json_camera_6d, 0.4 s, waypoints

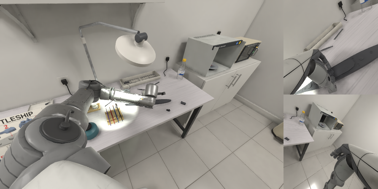R 559 72 325, 0 75 66, 57 -55 62, 104, tips 9 -10 133, 25 112 135, 7 113 135, -11 113 131. L 49 59 855, 0 75 66, 24 64 -73, 14, tips 16 -29 122, 18 -72 124, 7 -47 75, -11 -44 67. Base. Head 34 41. Camera 627, 0 -75 -66
{"right": {"position": [0.559, 0.072, 0.325], "rotation": [-0.825, -0.373, 0.425, 0.565, -0.545, 0.619], "gripper": 0.104, "thumb": [0.009, -0.010, 0.133], "index": [0.025, 0.112, 0.135], "middle": [0.007, 0.113, 0.135], "ring": [-0.011, 0.113, 0.131]}, "left": {"position": [0.049, 0.059, 0.855], "rotation": [0.972, -0.158, 0.177, 0.237, 0.643, -0.728], "gripper": 0.014, "thumb": [0.016, -0.029, 0.122], "index": [0.018, -0.072, 0.124], "middle": [0.007, -0.047, 0.075], "ring": [-0.011, -0.044, 0.067]}, "base": [0.000, 0.000, 0.000], "head": [0.602, 0.720]}

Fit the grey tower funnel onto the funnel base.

{"right": {"position": [0.559, 0.072, 0.325], "rotation": [-0.825, -0.373, 0.425, 0.565, -0.545, 0.619], "gripper": 0.104, "thumb": [0.009, -0.010, 0.133], "index": [0.025, 0.112, 0.135], "middle": [0.007, 0.113, 0.135], "ring": [-0.011, 0.113, 0.131]}, "left": {"position": [0.048, 0.057, 0.854], "rotation": [0.972, -0.158, 0.176, 0.237, 0.643, -0.728], "gripper": 0.018, "thumb": [0.016, -0.027, 0.122], "index": [0.017, -0.075, 0.124], "middle": [0.007, -0.047, 0.080], "ring": [-0.011, -0.043, 0.070]}, "base": [0.000, 0.000, 0.000], "head": [0.601, 0.720]}
